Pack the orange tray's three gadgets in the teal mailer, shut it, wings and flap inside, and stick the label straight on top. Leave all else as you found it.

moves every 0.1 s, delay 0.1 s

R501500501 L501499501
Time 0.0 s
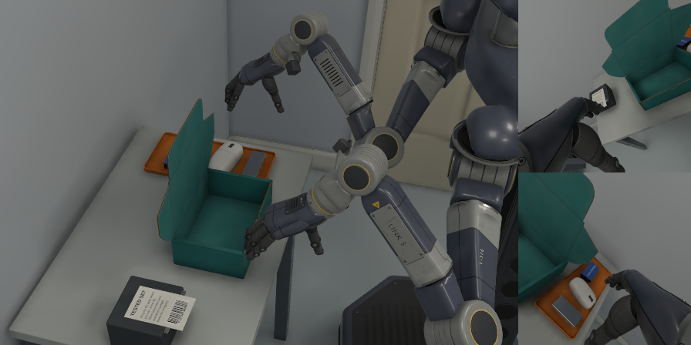C541 R496737576500600500400500508096t515488623i521606624m504606625r487607622l472604602e562734535 L511728458500600500600500492096t515512623i521394624m504394625r487393622l472396602e580725412

R506498500
R513495500
R518494499
R518494499
R513496499
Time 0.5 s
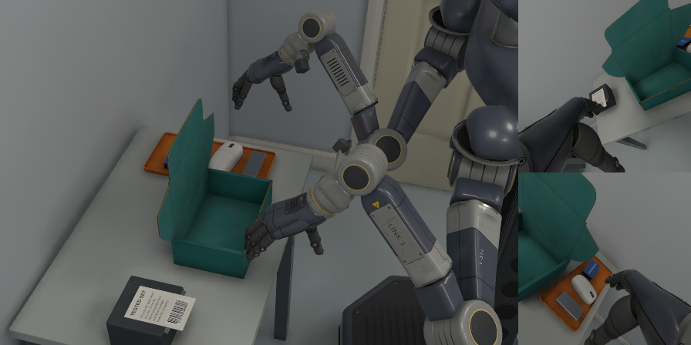C541 R502735576500600500400500508096t515488623i521606624m504606625r487607622l472604602e564735533 L511728458500600500600500492096t515512623i521394624m504394625r487393622l472396602e580724412

R506498500
hold
hold
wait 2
R502499502
hold
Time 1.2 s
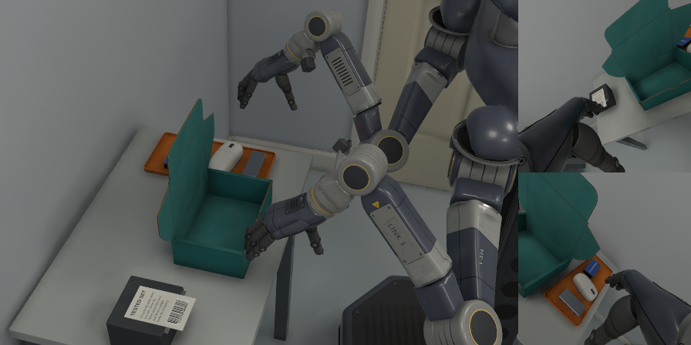C541 R503735576500600500400500508096t515488623i521606624m504606625r487607622l472604602e564735533 L511728458500600500600500492096t515512623i521394624m504394625r487393622l472396602e580724412

hold
hold
B501504498
B502513493
B504526487
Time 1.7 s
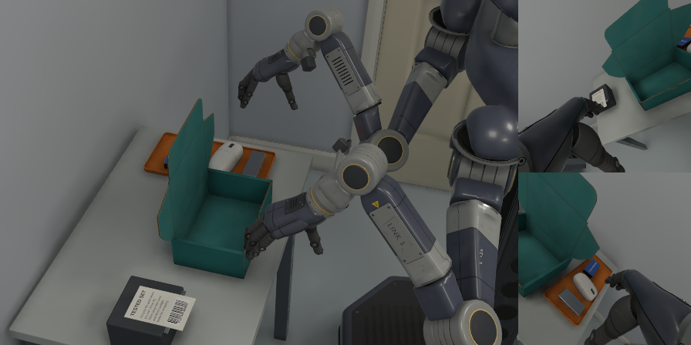C541 R503735576500600500400500509096t515488623i521606624m504606625r487607622l472604602e564734532 L510727457500600500600500491096t515512623i521394624m504394625r487393622l472396602e578725410

B506538481
B508548477
B509554474
B509557472
B509556472
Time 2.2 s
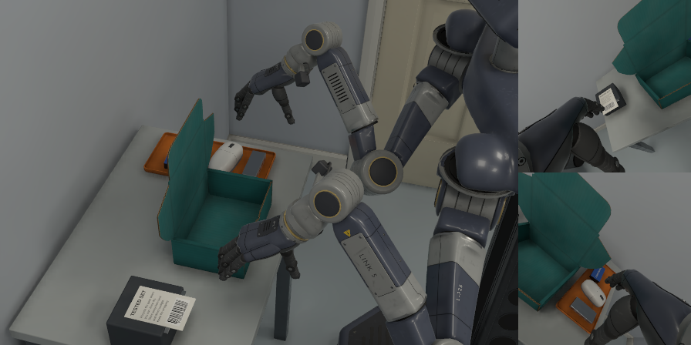C541 R501735559500600500401500517096t515488623i521606624m504606625r487607622l472604602e557734511 L497728441500600500598500483096t515512623i521394624m504394625r487393622l472396602e561724389

B509552474
B508545477
B506536482
B504524488
B501511494
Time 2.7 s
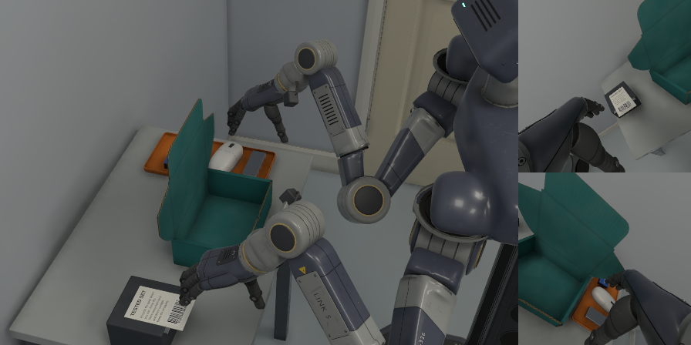C541 R497735547500600501403500525096t515488623i521606624m504606625r487607622l472604602e550734495 L484728429501600500597500475096t515512623i521394624m504394625r487393622l472396602e544724372

hold
hold
hold
hold
hold
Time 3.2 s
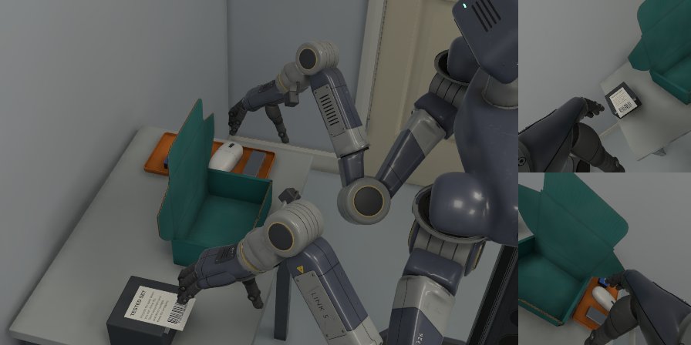C541 R498735547500600500403500525096t515488623i521606624m504606625r487607622l472604602e550734494 L484727429500600500597500475096t515512623i521394624m504394625r487393622l472396602e544724372

hold
hold
R500504512t500502501i500498501m500498500r500498500l500498501
R497509523t500510501i500490501m500489500r500489500l500492504
R493515534500499500500t500511501i500489501m500488500r500488500l500492504
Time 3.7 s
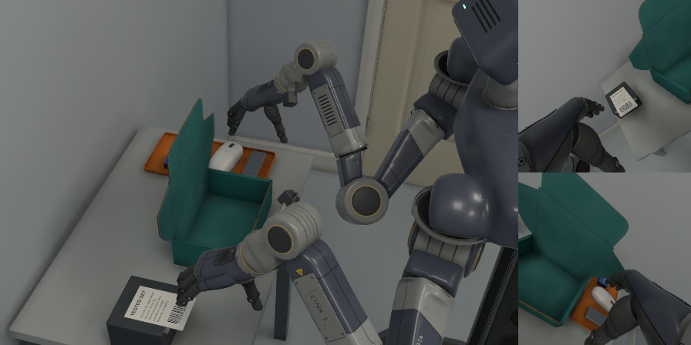C541 R497737551500600500403500525096t515492624i521602625m504603625r488603622l472601604e548735497 L484728429500600500597500475096t515512623i521394624m504394625r487393622l472396602e544724372

R491519542500497500500t500513500i500488500m500488500r500489500
R489521546501493501500t500512500i500489500m500488500r500488500l501494503
R487521544503488503500t500505500i500498500m500498500r500494500l501494503e485502531
R486520537504485503500t500516500i500492500m500494500r500495500l500492502
R485518529504484503500t500503500i500499500m500499500r500498500l500496501
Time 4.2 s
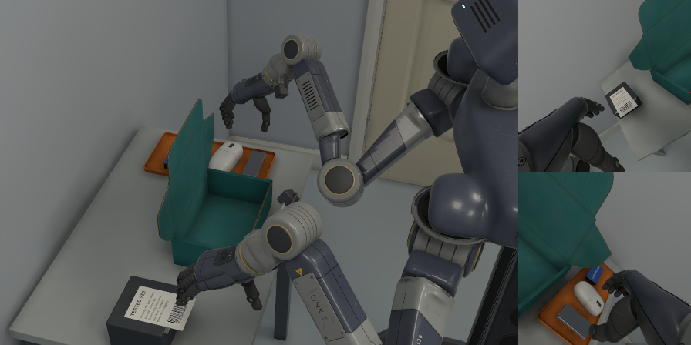C541 R489748574498600503400498509065t515508624i521588626m504589625r488587622l473589609e540736513 L484728429500600500597500475096t515512623i521394624m504394625r487393622l472396602e544725372

R484515522503483503500t501513499i500493500m500495500l500498500
R484514516503483503500t500495500i500500499m500498500l500499500
R483512511504483503500i500500499l500499500
R483510507504482503500i500502500l499504499
R483508503504482503500
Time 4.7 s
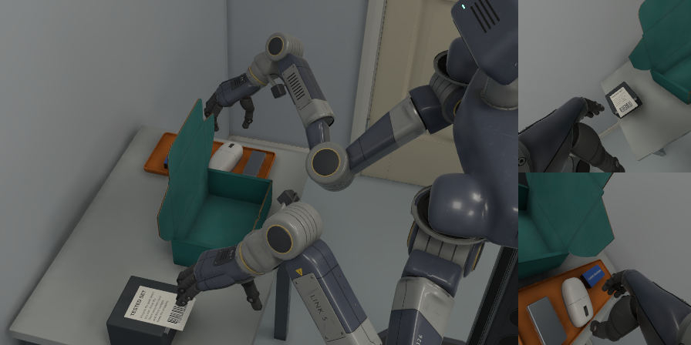C541 R480755581493599508402494479059t515510625i521584625m504585625r488586622l474581611e537737523 L484728429500600500597500475096t515512623i521394624m504394625r487393622l472396602e544725372

R483507500504483504500l499506498e496496512
R483505498503483503500
R484504496503482503500l500499500
R484503495504482503500l499503499
R485502494504483503500
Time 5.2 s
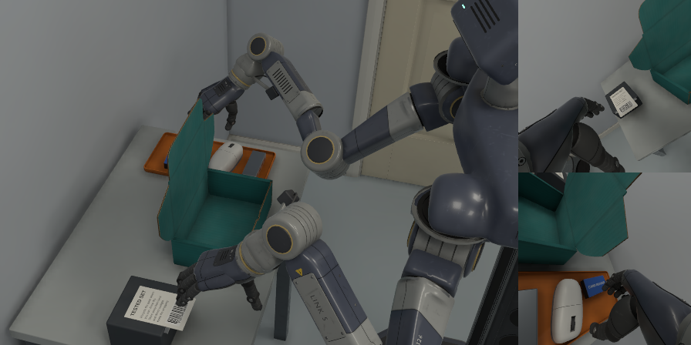C541 R469759580484598511417492444061t515509625i521585625m504585625r488586622l474582611e534735532 L484728429500600500597500475096t515512623i521394624m504394625r487393622l472396602e544725372

R486500493503483503500
R486500492503482503500
R486499491503482503500
R488499492504483503500
R490497493504483503500e495489511
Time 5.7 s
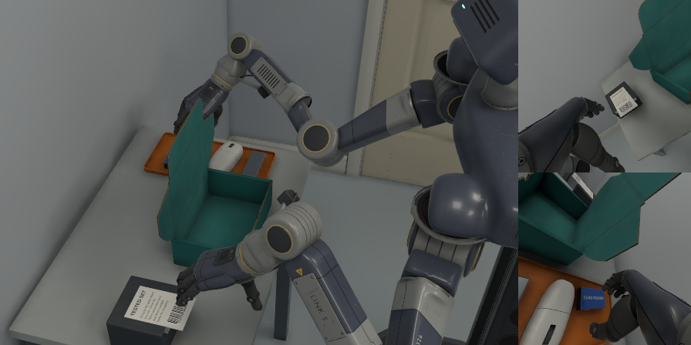C541 R460759575475596510440493420061t515509625i521585625m504585625r488586622l473584611e532731538 L484728429500600500597500475096t515512623i521394624m504394625r487393622l472396602e544725372

R491498493503482502500e495487512
R492498494503482502500e496488514
R493499495503483503500e497489514
R495502497503483503500
R497505498503483503500
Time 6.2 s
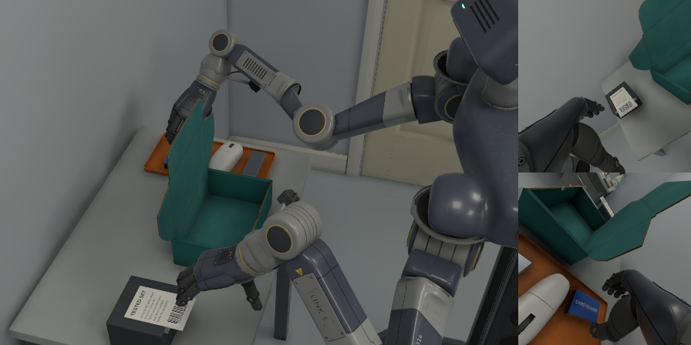C541 R455759572468595507471497404061t515509625i521585625m504585625r488586622l473584611e530725545 L484727429500600500597500475096t515512623i521394624m504394625r487393622l472396602e544724372

R498509500503485503500
R500512500503488502500
R501509500502493501500
hold
hold
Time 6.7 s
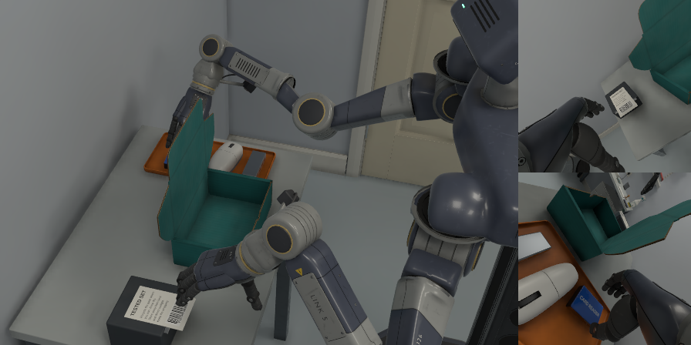C541 R454763572464593505488500401061t515509625i521585625m504585625r488586622l473584611e530724550 L484728429500600500597500475096t515512623i521394624m504394625r487393622l472396602e544725372

hold
hold
R501508500499500500500
R501517500
R501521500
R501519500
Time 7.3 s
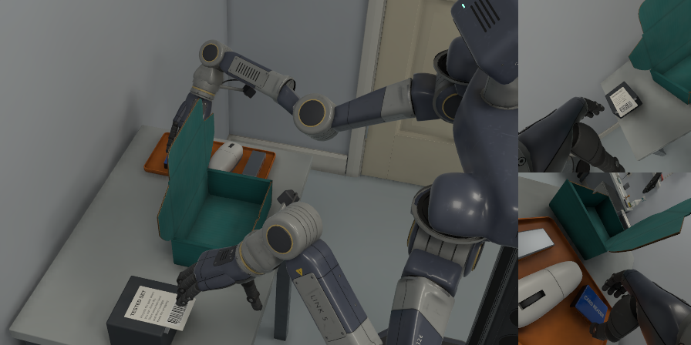C541 R454769571464593504488500401061t515509625i521585625m504585625r488586622l473584611e531726550 L484728429500600500597500475096t515512623i521394624m504394625r487393622l472396602e544724372

R501515500
R502512501
R502507501
hold
hold
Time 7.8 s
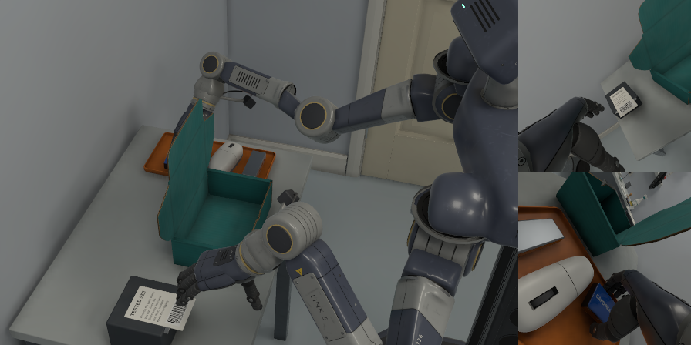C541 R454775572464593504488500401061t515509625i521585625m504585625r488586622l473584611e532727551 L484728429500600500597500475096t515512623i521394624m504394625r487393622l472396602e544724372

hold
hold
hold
R501499499
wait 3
Rt500508500i500492500m500492500r500492500l499499498
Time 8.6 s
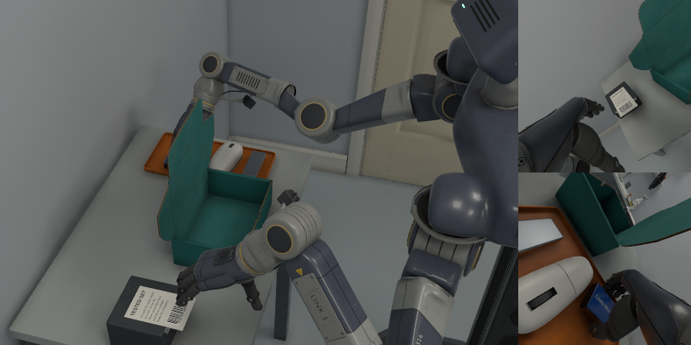C541 R454774571464593504488500401061t515509625i521585625m504585625r488586622l473584611e532727551 L484728429500600500597500475096t515512623i521394624m504394625r487393622l472396602e544724372

Rt500512500i500488500m500488500r500488500l499495498
Rt500512500i500488500m500488500r500488500
Rt500499500i500499500m500500499r500494500l500494499
Rt501509499i500498499m500500499
Rt501518497i500494499m500498499
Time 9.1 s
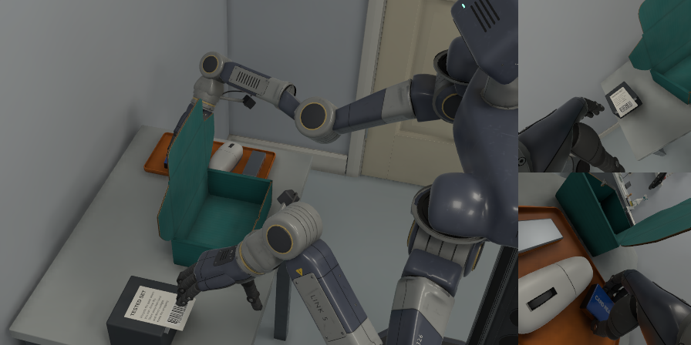C541 R454774571464593504488500401049t515513625i521578626m504578625r488573622l473576609e532727551 L484728429500600500597500475096t515512623i521394624m504394625r487393622l472396602e544724372

Rt502523495i500490498m500495499
Rt501521496m500494499
R501496500t501522496i499486498m500491498r500496499l500498500
R501491500t500521496
R502483500r500497500
